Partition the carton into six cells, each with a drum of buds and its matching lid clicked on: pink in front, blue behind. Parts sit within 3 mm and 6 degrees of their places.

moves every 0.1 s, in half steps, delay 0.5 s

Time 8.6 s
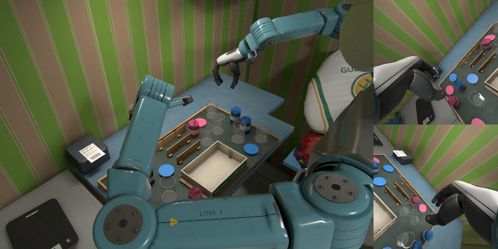C539 R532630466500600500416500554029t515523624i521567626m504567626e623581476 L469630399500600500561500421029t515476625i521433626m504433625e479599308

R498508501t500504499i500497499m500498500e498526504 L500508500t500492499i500505499m500503500e500518504
R498522501t501514495i499491497m500495498e495558507 L500522500t501488497i499507498m500504499e500544507
R498540501t500499501i500502501m500501500e493580508 L498540501499502498500t500503501i500497501m500499501e498562508
R498550501m500502501e492588509 L499550503t499507502m500497501e496570509
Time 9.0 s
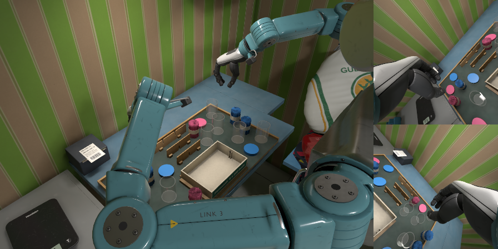C539 R532630467500600500416500554016t516531623i521561625m504563625e623581476 L469630399500600500561500421020t515471624i521437625m504436625e479599308

R499554503e493590508 L499554503e496572509
R501550502e492582507 L500550500e496568509
R500544500t500499500e492570507 L500542500e495560507
R499542498e490568506 L500542500e495558507
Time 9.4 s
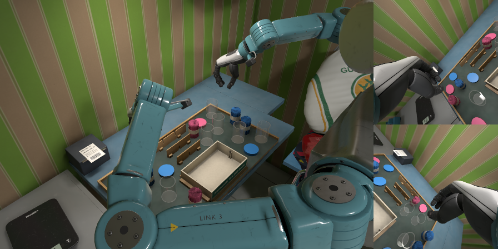C539 R532633467500600500416500554005t516538622i521556623m504560624e622591477 L469634399500600500561500421003t516460622i520445623m504440624e479607309

R499546498e490570506 L500546500e495560507
R500544500e490570506 L500544500e495560507
R500542500e490570506 L500542500e493560508
R502540499e489570504 L502540499e494560510
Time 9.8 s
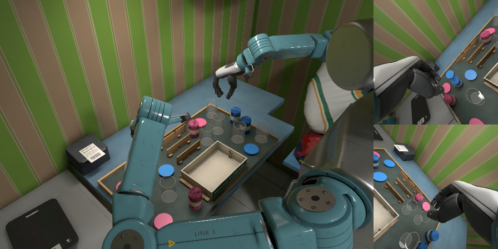C539 R532645467500600500416500554018t515530625i521563626m504563625e621609479 L469645399501600500561499420018t515469624i521437626m504436625e478621310

R502536499e487570505 L502538499e494558510
R502526499e484566505 L500526500e492552514
Re486548499 Le496536514
R500502500502500499500 L502500499
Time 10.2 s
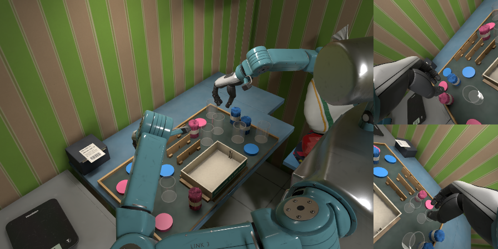C539 R532654467500600500416500554018t515530624i521563626m504563625e619624480 L469654399501600500561500421018t515470625i521437626m504436625e477634312

hold
hold
hold
R487492501500502500500
